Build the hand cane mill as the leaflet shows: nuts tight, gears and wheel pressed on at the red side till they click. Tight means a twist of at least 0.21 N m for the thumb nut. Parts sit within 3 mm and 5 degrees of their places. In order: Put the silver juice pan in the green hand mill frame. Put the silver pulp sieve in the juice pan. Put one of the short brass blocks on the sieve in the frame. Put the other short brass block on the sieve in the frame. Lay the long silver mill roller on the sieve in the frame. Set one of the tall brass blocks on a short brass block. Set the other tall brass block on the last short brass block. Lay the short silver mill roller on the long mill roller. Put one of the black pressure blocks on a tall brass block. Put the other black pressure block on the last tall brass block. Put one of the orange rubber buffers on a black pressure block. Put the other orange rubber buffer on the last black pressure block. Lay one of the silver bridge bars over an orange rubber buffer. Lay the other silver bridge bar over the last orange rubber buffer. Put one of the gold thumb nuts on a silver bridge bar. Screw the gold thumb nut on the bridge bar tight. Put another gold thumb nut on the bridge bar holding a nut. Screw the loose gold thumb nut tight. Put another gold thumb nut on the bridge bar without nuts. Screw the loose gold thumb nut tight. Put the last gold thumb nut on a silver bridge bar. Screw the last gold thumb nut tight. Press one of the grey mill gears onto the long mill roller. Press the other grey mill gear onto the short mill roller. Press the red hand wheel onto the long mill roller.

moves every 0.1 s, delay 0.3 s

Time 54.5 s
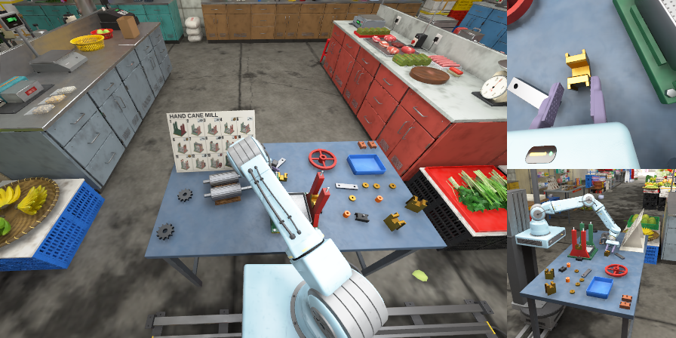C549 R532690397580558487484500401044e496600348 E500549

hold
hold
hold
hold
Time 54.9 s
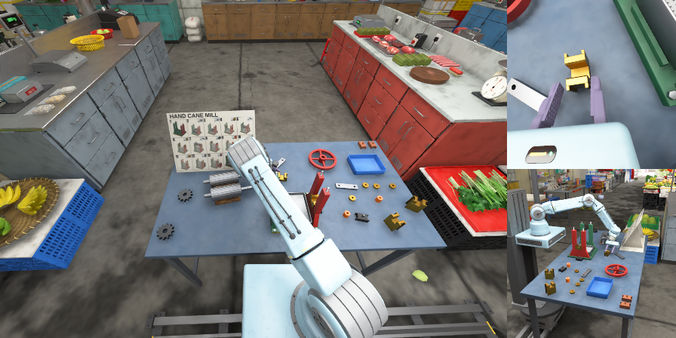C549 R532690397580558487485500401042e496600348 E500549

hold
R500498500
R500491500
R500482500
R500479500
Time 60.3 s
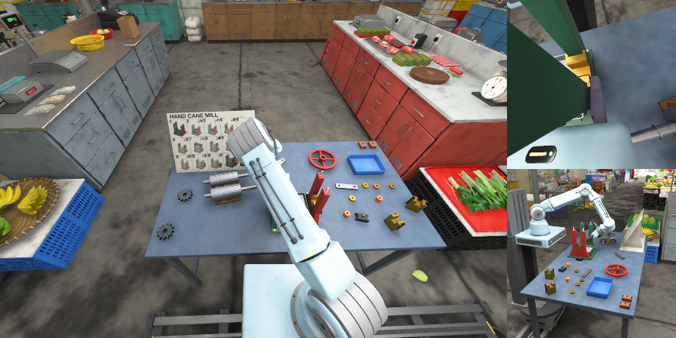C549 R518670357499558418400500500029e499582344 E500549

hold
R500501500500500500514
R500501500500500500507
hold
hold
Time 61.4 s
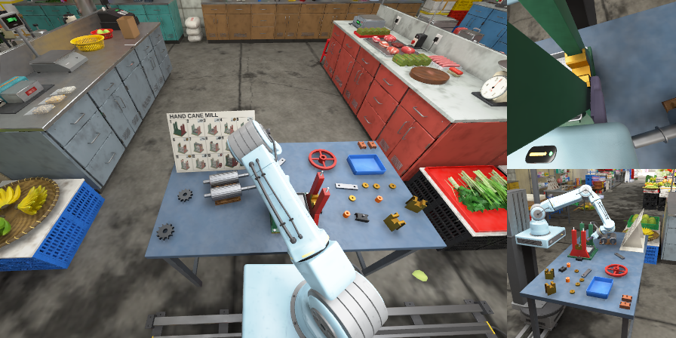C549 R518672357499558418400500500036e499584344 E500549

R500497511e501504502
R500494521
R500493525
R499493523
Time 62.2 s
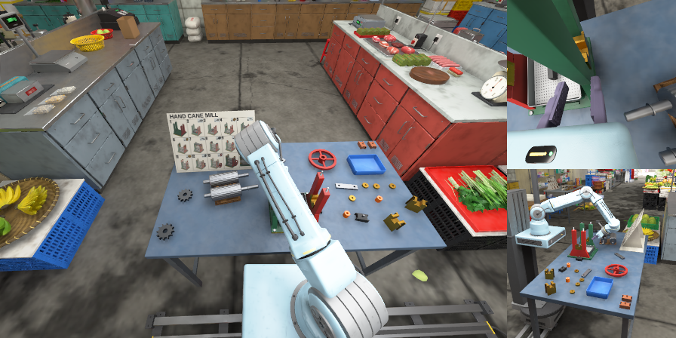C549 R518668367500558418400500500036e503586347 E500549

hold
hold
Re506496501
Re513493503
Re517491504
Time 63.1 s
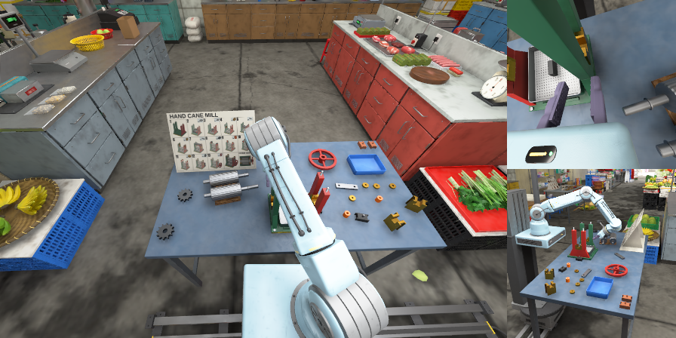C549 R517668369499558418400500501036e509585350 E500549

Re506498501
hold
hold
hold
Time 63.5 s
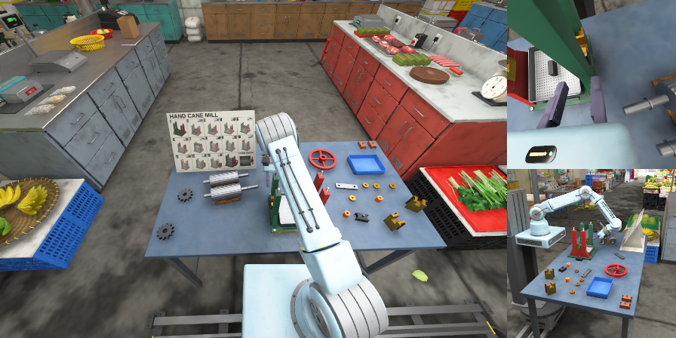C549 R517668369500558418400500500036e516582351 E500549

R493497511
R486492521501501499531
R478484526507505493500
R472479524513511486500
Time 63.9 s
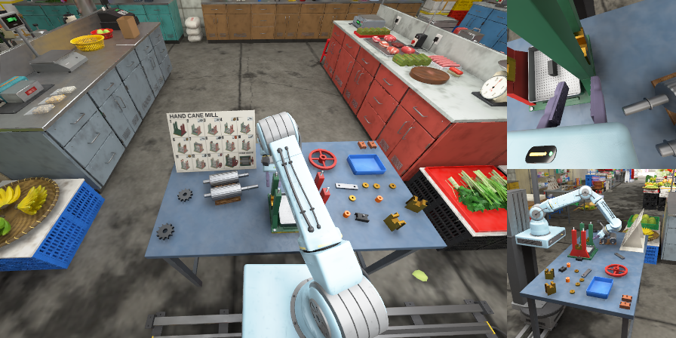C549 R517667369499558418400500501036e517582351 E500549

R465482517519518481500
R462491511522523478500
R460497505524527479500
R460502502524529481500e451486462
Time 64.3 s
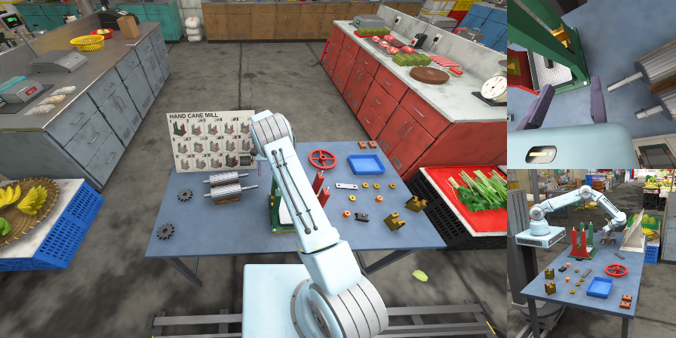C549 R507660380500568427402514513065e513582350 E500549

R461504501525530484500e450490458
R461506501524531487500e452496457
R461508501524532490500
R461511500523532492500
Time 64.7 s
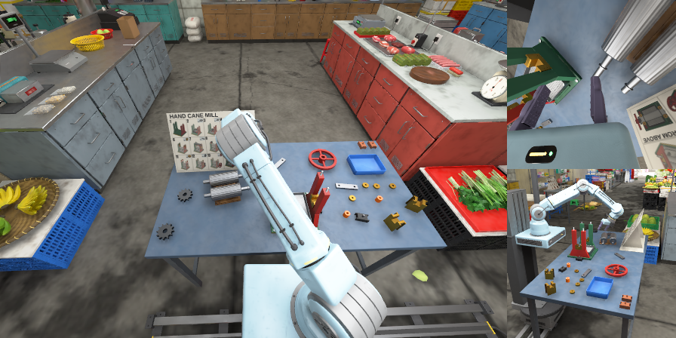C549 R490660382500589455423529557067e493574336 E500549

R467516500520528495500
R476520501516523498500
R488519501510513500500
R496514499504505500500
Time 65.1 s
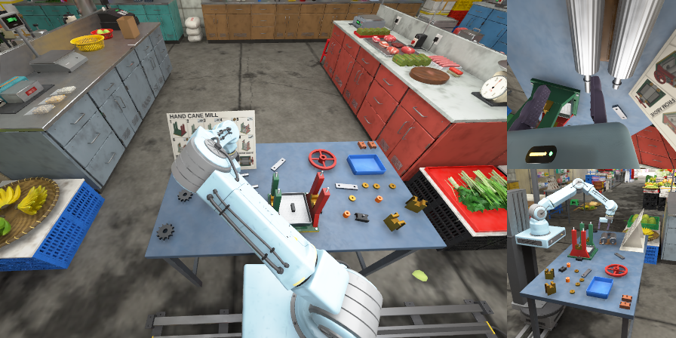C549 R473664382500599488463512592067e473575318 E500549

R500508499
R500504500
hold
R500501500
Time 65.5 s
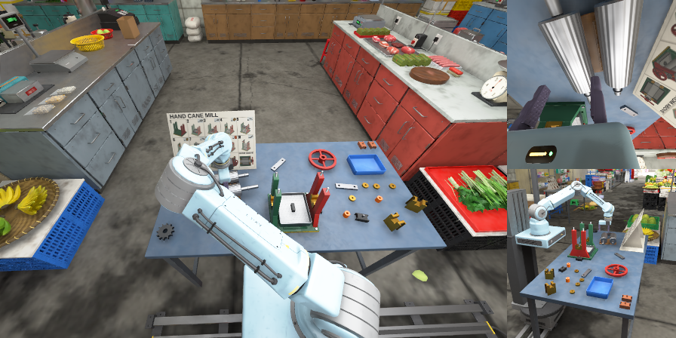C549 R468671383500600500479500598067e465581310 E500549

hold
hold
hold
R500511500
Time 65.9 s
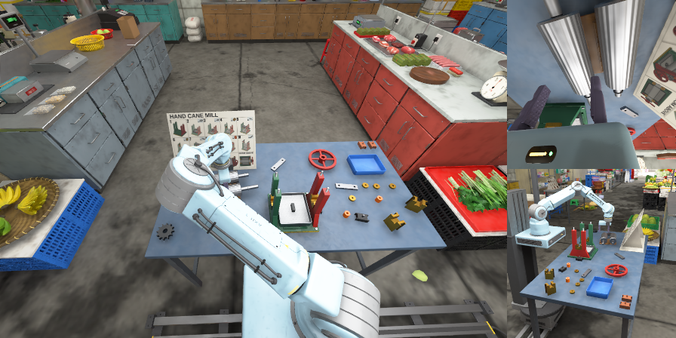C549 R468672383500600500479500598067e465582311 E500549

R500523500
R500528500
R499526500e495519503
R499523500
R499521500
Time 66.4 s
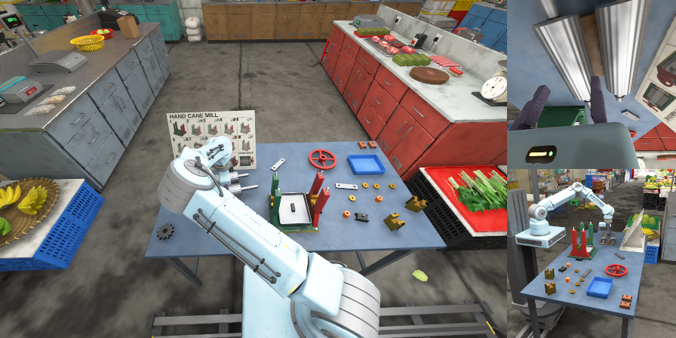C549 R468676383500600500479500598067e464585312 E500549

R500516500
R500510500
R500505500
hold
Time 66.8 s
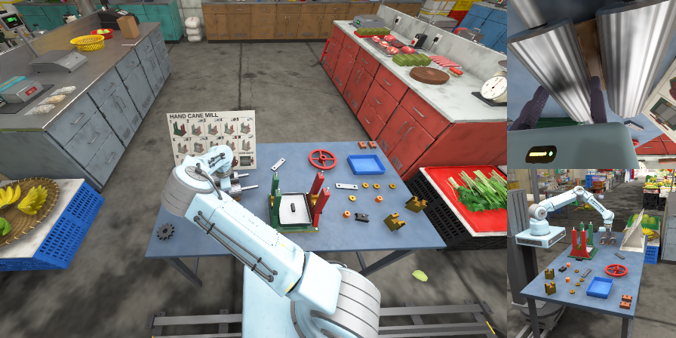C549 R468687383500600500479501598067e463593314 E500549

hold
R500500500500500500482
hold
hold
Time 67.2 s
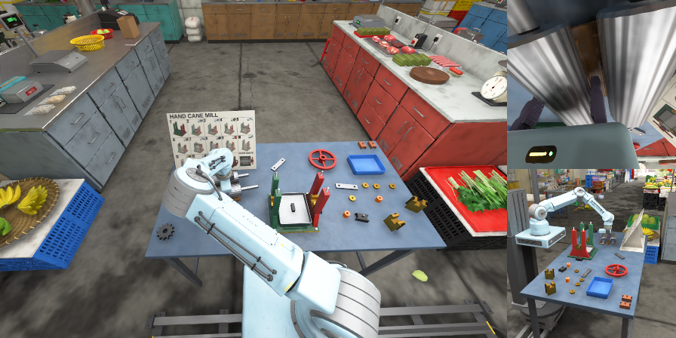C549 R468690383500600500479500598067e463594314 E500549

hold
hold
hold
R500498501
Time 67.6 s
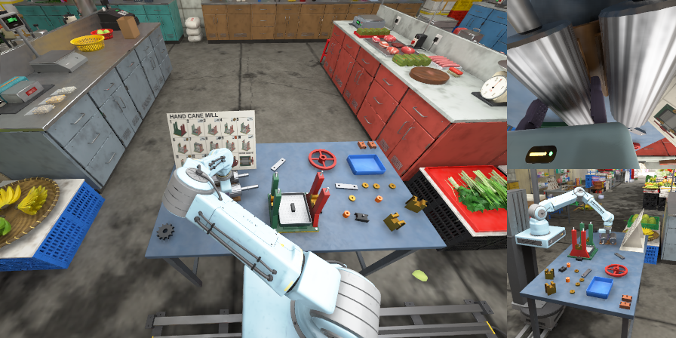C549 R468690382500600499479501598059e462594314 E500549

R500489501
R500479501
R500470500500500500500
R500467500
R500474500
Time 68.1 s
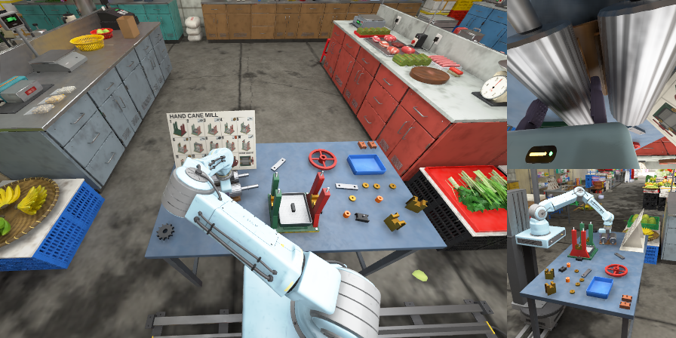C549 R468688382500600500479500598059e463593313 E500549

R500483500
hold
hold
hold
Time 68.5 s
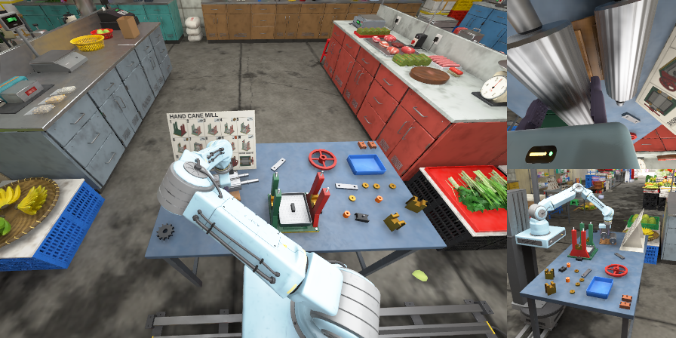C549 R468678382500600501479499598059e464586311 E500549

R501483499497501500500
R502468498495501500500
R505454497494501500500e509477498
R508446496493502499500e512473498
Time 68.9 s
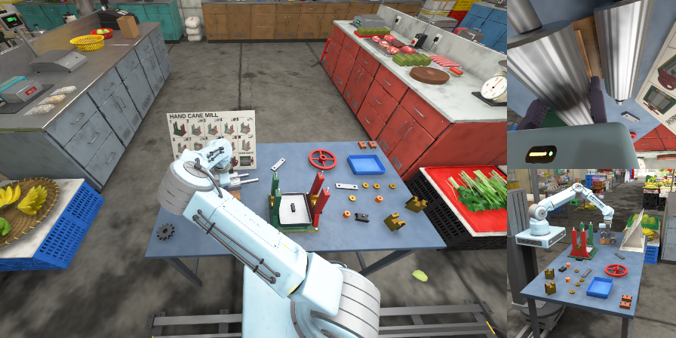C549 R468677382500600501479499598059e464585311 E500549

R513441494491503499500
R521439493490503499500
R530444491490503500500
R536449488490503499500
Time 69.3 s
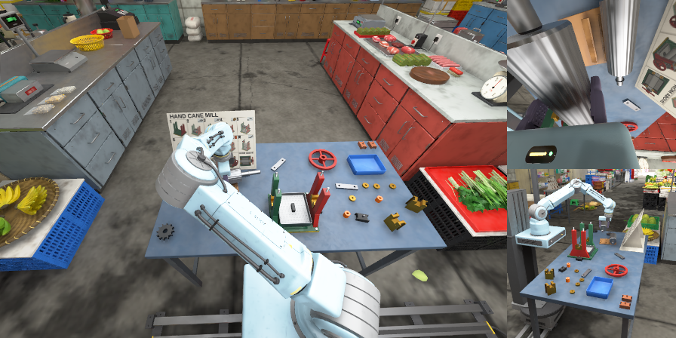C549 R471658381501600492481508598059e468576310 E500549

R544456485489504499500
R550463484489504499500
R555472483488503499500
R557479482488503498500e526483507
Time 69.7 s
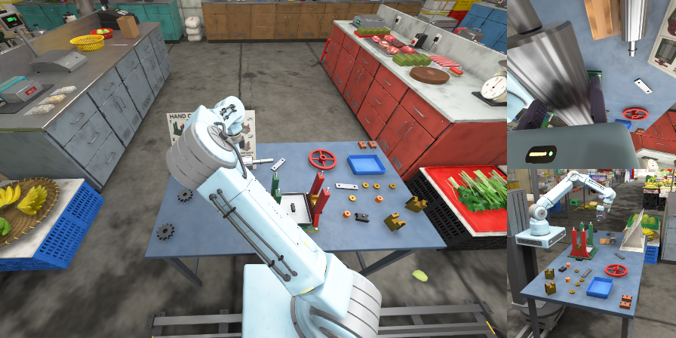C549 R483636377501598479485521597059e478561310 E500549

R558486482489503498500
R558490481489503498500
R560496481489503498500
R559502482489503498500
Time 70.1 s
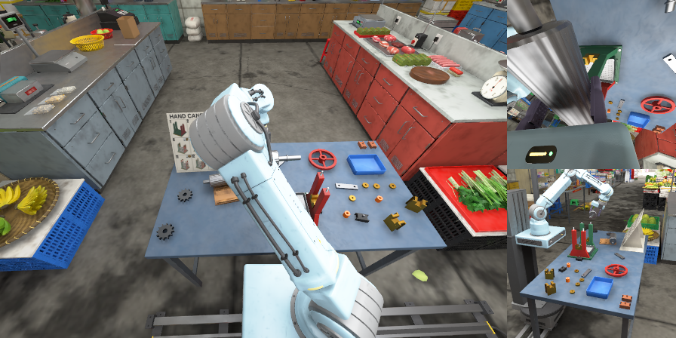C549 R507626369501594465491535593059e490550312 E500549

R554515483489503498500
R547527485490503498500
R531539490492502498500e501527530
R517546494494501498500
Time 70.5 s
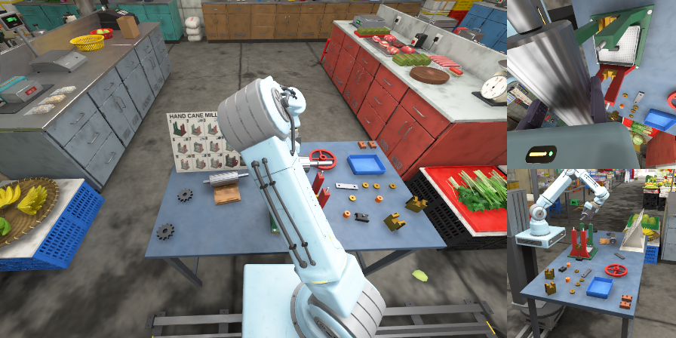C549 R532627362501588452495547588059e501546317 E500549

R506548497
R502546499
R500538500498500500500
R499530500
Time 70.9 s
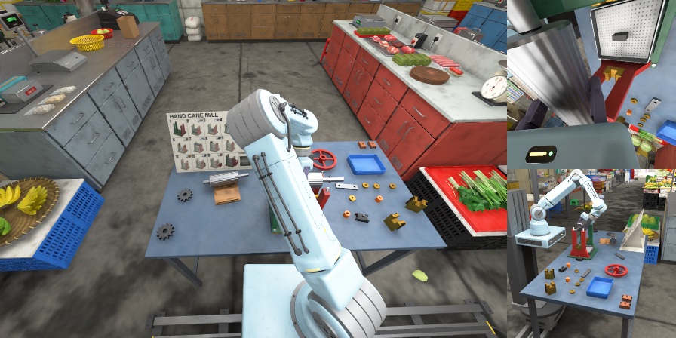C549 R544646358501584445498555584059e503556329 E500549

R500519500
R500509499
R500502500
hold
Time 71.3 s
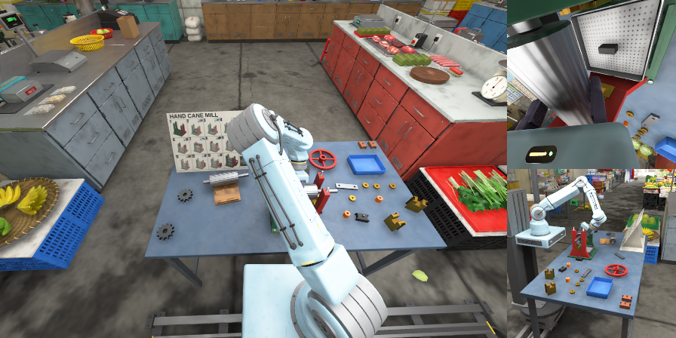C549 R544663358501583444498556583059e501569337 E500549

hold
hold
hold
hold
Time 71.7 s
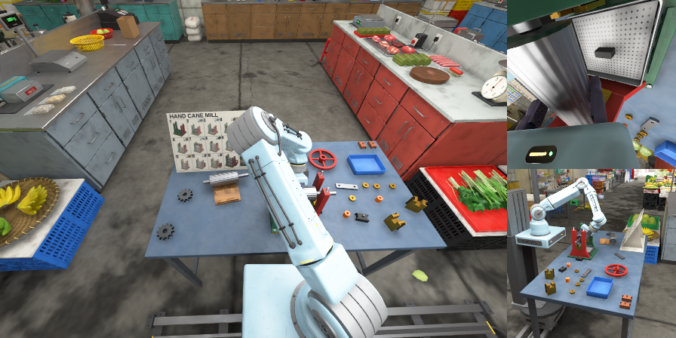C549 R544665358501583444498556583059e500571339 E500549

R501502499498500499500
R501508498498499499500e494511503
R501511498e494513504
R500510499e497511504
R500513500e500512506
R500517501e500514507
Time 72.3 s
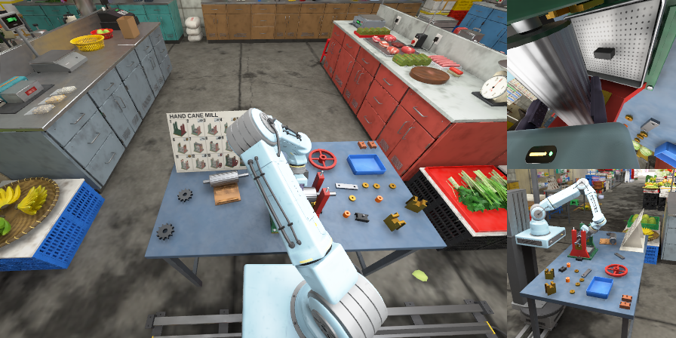C549 R544667357502583444498556583059e499574339 E500549

R500515500e500512506
R500509500e500508504
R500502500e501503502
hold
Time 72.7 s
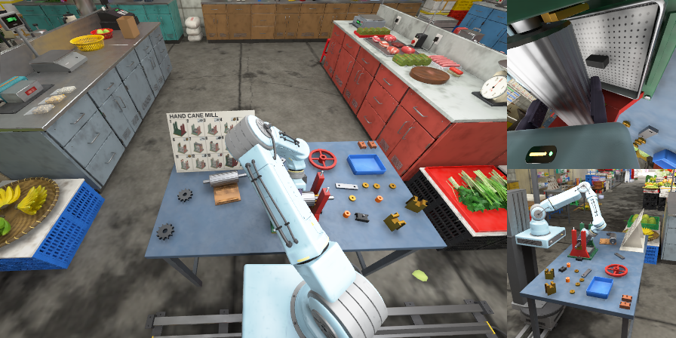C549 R544675357502583444498556583059e498580342 E500549

hold
R500501499501500500515
R500501499500500500507
R500500499
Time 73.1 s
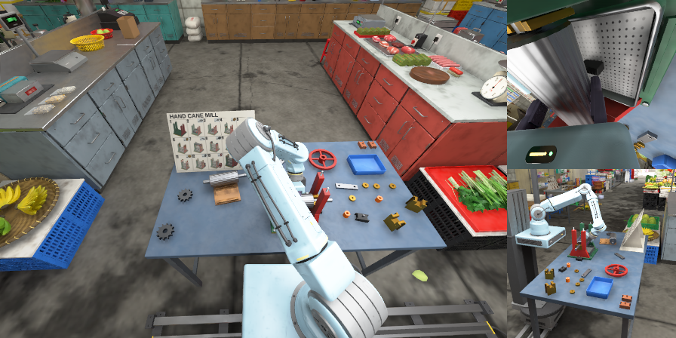C549 R544678357502583444498556582059e498582343 E500549

hold
hold
R500500500
hold
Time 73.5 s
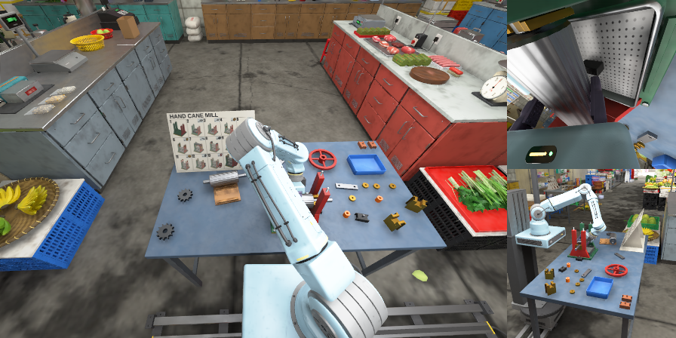C549 R544678357502583444498556583066e498582343 E500549

hold
hold
R500489508
R499477516501500500478
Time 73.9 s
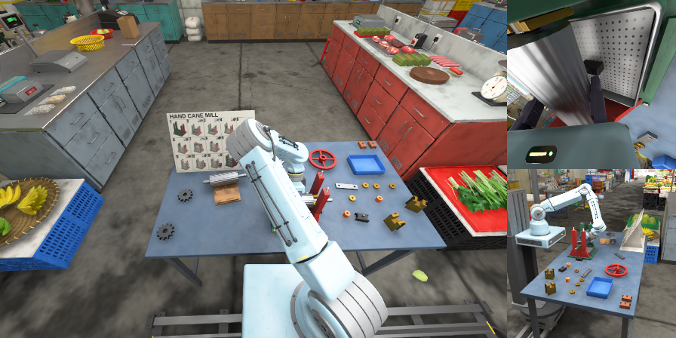C549 R544678357502583444498556583066e498582343 E500549

R499467523
R498462526500500500500
R499459528
R499459528
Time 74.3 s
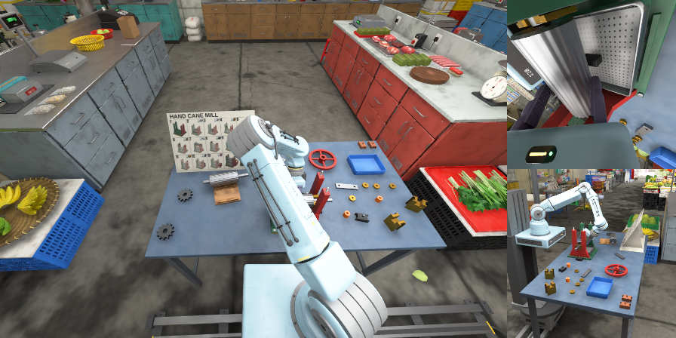C549 R544672362502583444498556583061e499579343 E500549

R500458527499499500500
R503458524499496502500
R520462513497490506500
R539470501495484509500
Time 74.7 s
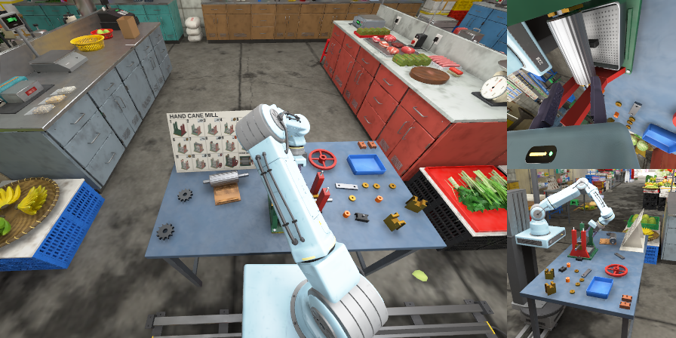C549 R543654374503583444498556583044e505571342 E500549

R553484492493481511500e536490507
R557498487492479513500e536498510
R559507484491478514500
R560510483490478515500
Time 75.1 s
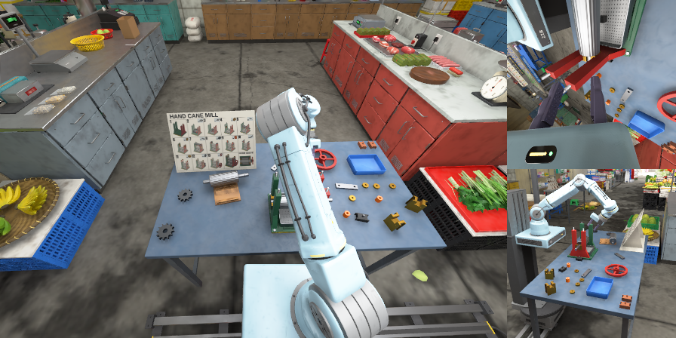C549 R555639378505580440478559578044e517564342 E500549

R559511483490477516500
R559512483490477517500
R558512483489478518500
R559512482488478519500
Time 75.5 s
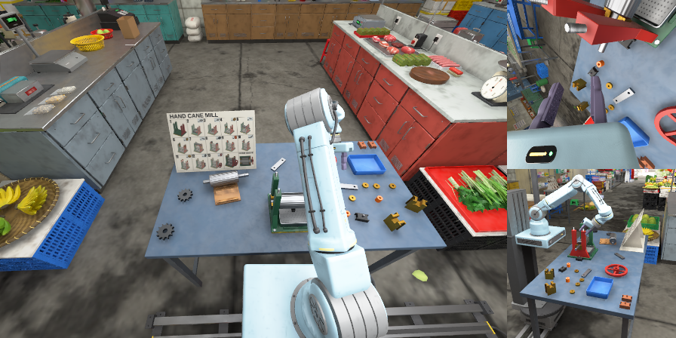C549 R581642371509573432442559556044e533564346 E500549

R558514482488478519500
R556516483489480518500
R555521483489481518500
R553525482489482518500
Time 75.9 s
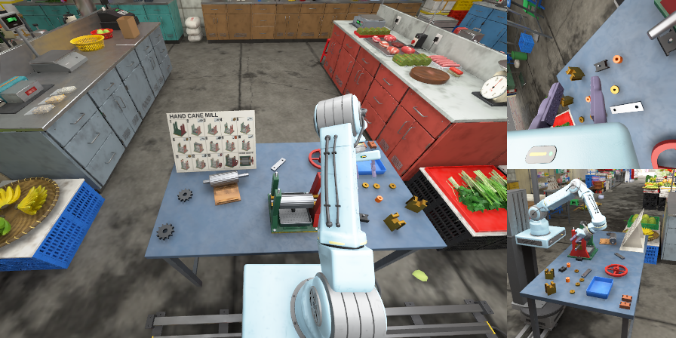C549 R606647363513564424414545523044e552568349 E500549

R547531482489484518500
R539537483490486516500
R526538486492489513500
R515534489494492509500
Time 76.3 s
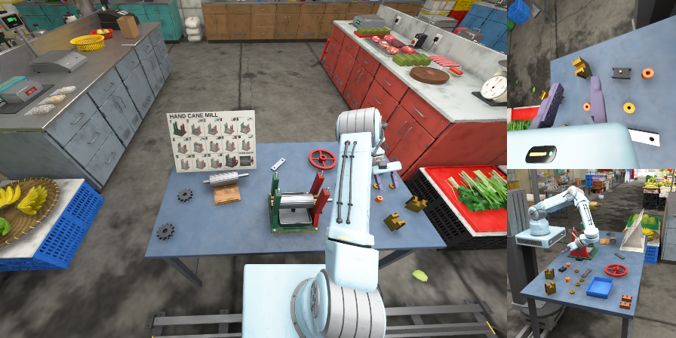C549 R629657355518556419402520492044e570578352 E500549

R507524492497496505500
R503515493
R501507496
R500503499500499500500
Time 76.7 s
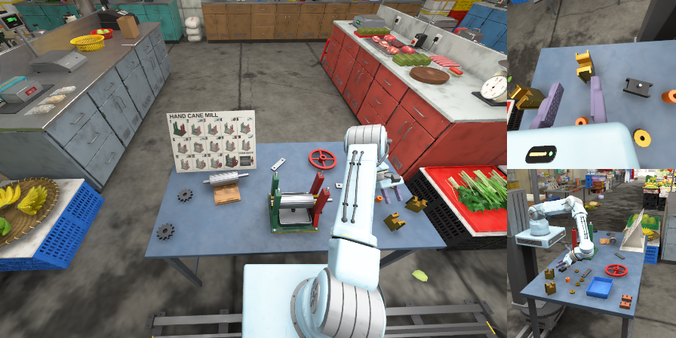C549 R640672349521550416403501476044e581591353 E500549

hold
hold
hold
hold
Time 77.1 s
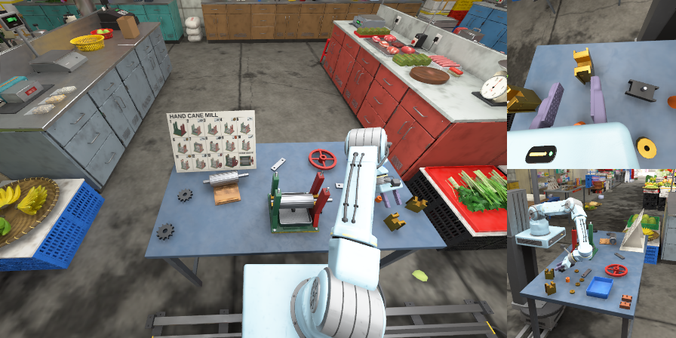C549 R640675348521550416403500476044e582594353 E500549

R501508493
R503516486501501499500e502507501
R505519484
R504516486500500500500
R503513488
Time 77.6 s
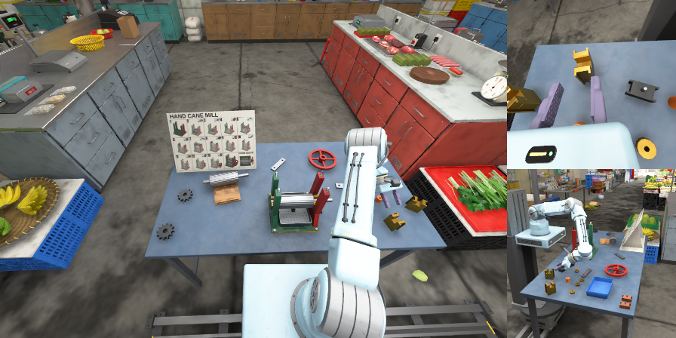C549 R640676347521550416403500476044e582594353 E500549

R502509492
R501504496
R500501499
hold
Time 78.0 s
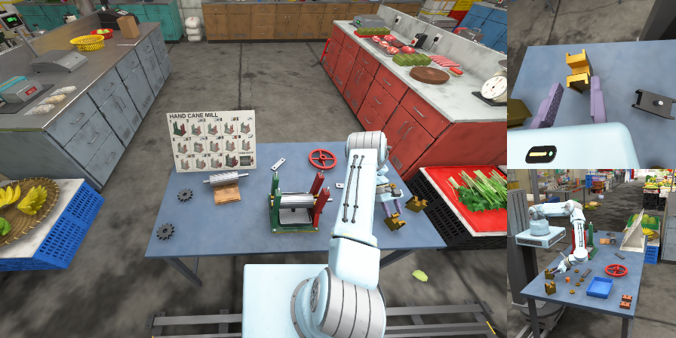C549 R642683340521550416403500476044e584598353 E500549

hold
R500500500500500500475
hold
hold
hold
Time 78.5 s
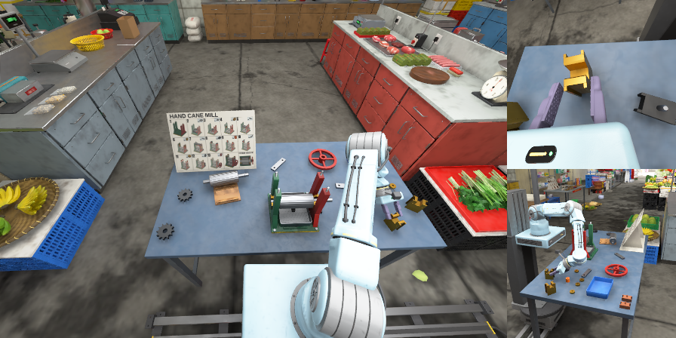C549 R642684339521550416403500476044e584598353 E500549

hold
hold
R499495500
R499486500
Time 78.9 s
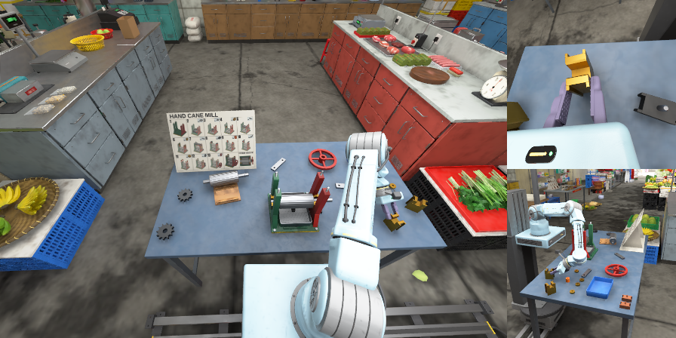C549 R642684339521550416403500476029e584598353 E500549

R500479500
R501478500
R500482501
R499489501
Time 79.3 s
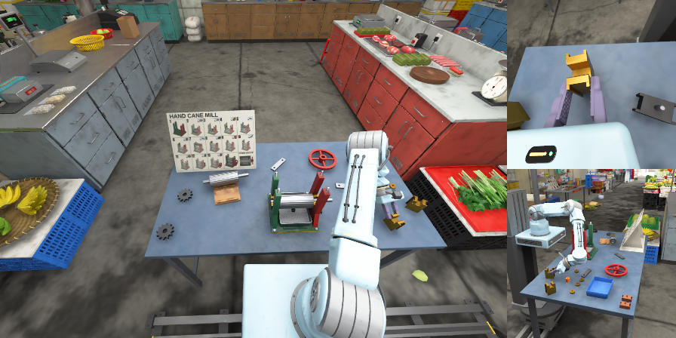C549 R642682339521550416403500476028e584596353 E500549

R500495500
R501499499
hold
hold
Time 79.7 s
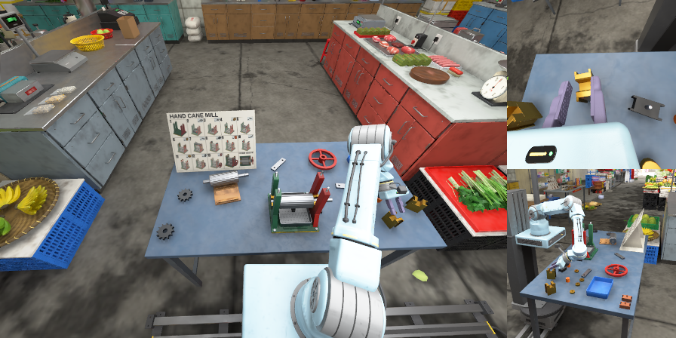C549 R642674340521550416403500476030e583590352 E500549

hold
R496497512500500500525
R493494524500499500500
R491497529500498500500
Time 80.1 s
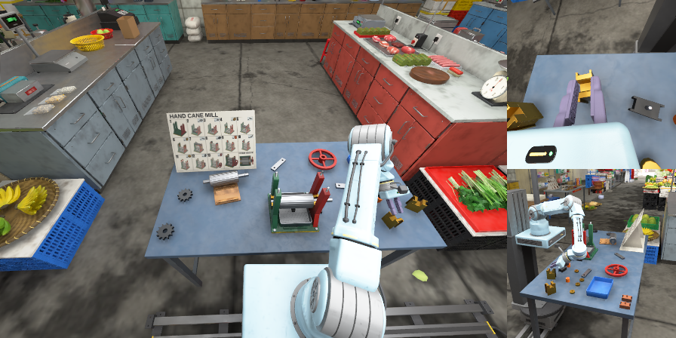C549 R642674339521550416403500476019e583590352 E500549

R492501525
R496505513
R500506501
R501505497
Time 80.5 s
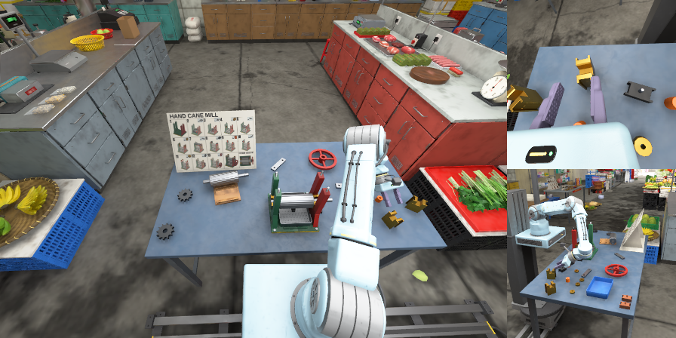C549 R639673349522550416403500475044e580592353 E500549

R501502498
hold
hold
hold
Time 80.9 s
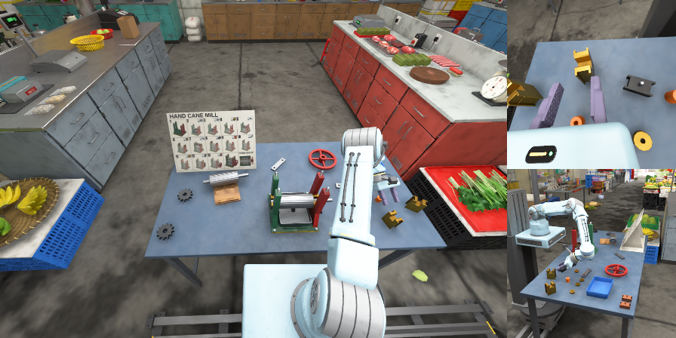C549 R639675350522550416403500475044e580595354 E500549

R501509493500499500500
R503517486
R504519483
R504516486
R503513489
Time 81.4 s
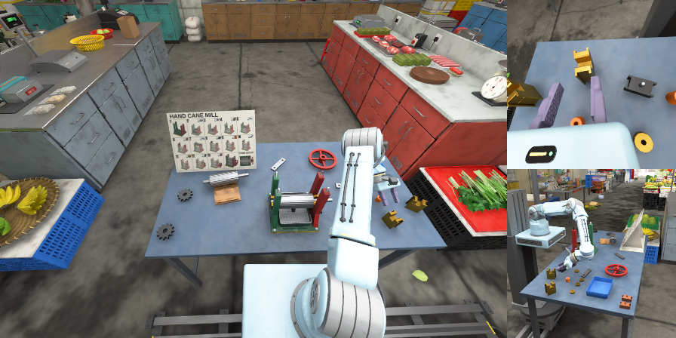C549 R639676349523550416403500474044e580595354 E500549

R502509492
R501504496
hold
R500500500
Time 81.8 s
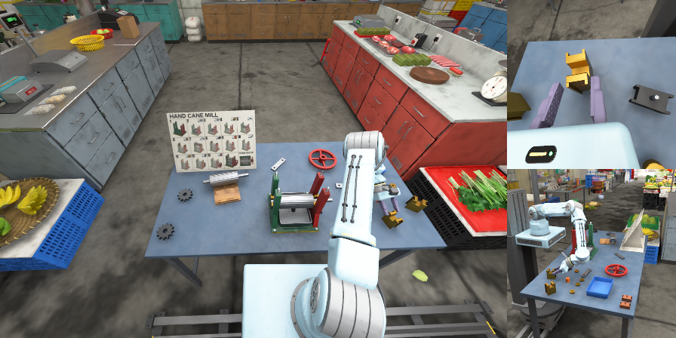C549 R641683343523550416404500474044e583598354 E500549

R500500500500500500475
hold
hold
hold
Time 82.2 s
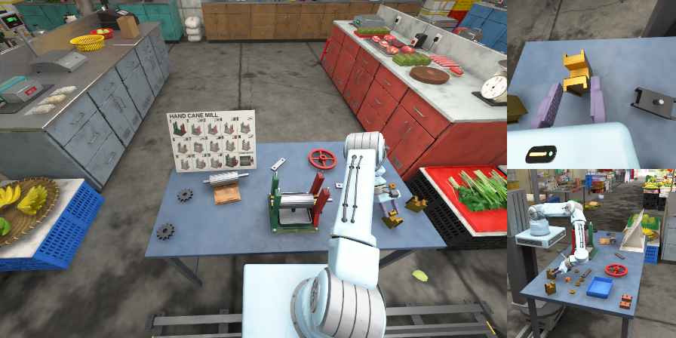C549 R641684341523550416404500474044e583598354 E500549

hold
hold
R500495500
R500487500
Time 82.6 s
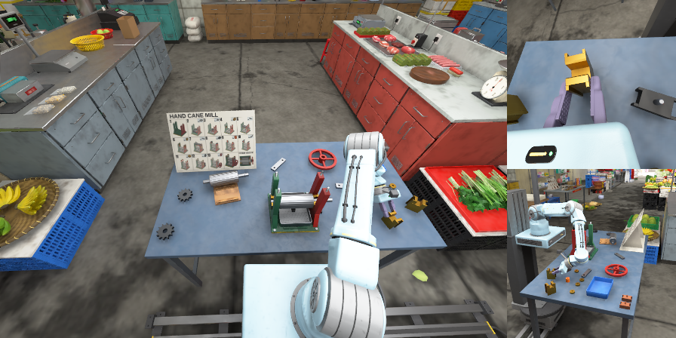C549 R641684342523550416404500474029e583598354 E500549

R500479500
R500478500
R500482500
R500488500
